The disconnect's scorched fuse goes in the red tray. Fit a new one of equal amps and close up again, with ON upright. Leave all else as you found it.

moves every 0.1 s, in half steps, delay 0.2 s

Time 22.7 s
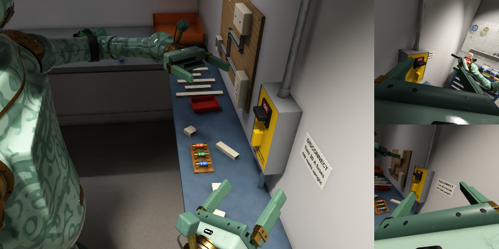C538 R531603337561480577560449438110e441644261 L516589417563497423422495437110e418605491

Re506478470
R503506499503502499460e504482476 L503504497500498500460
R511526500514510497460e482520521 L516516489498488499460
R521546502524520500460e458558576 L528530480497476501463
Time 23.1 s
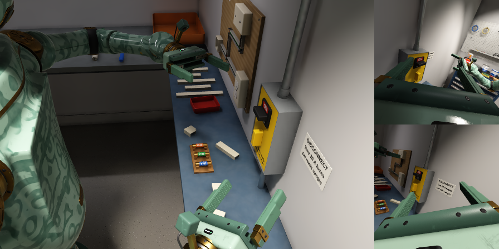C538 R531603337561479576560449438110e441641258 L516589417563497423423495437110e418599493

R524554504528526501460e447572612 L533534473498468504500
R525554509528528506500e446564625 L534530471499464506500
R523556512526528511500e453546617 L531528474502464512500e553424493
R521554516523528517500e461530601 L528528475504464515500
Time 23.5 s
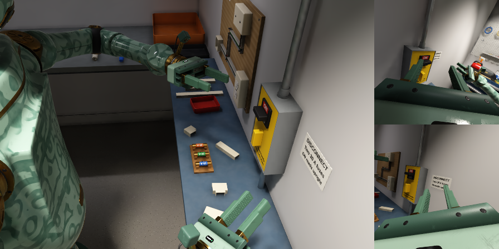C538 R535611337569469565552458425034e435650270 L521594413574497433432493427064e421597492

R518552519520528520500e481512553 L526528476508464517500
R515550522519526521500e509500500 L524526475510464517500
R515550522516526524500e523496482 L522522475509466519500
R513552521512526527500 L521522476510466522500
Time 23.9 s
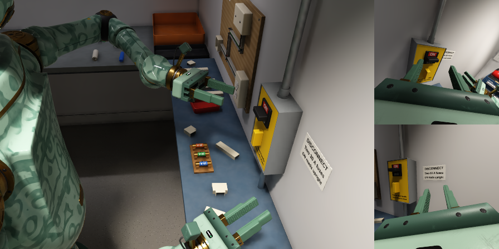C538 R540622341584468544538477411034e428657290 L527599408588505454454491412064e433584488

R511550524509524530500 L519518478510466522500
R508546527509524530500 L516518479510468522500
R507540525507522529500 L515516476508468521500
R504536521504518526500 L514514478507468523500
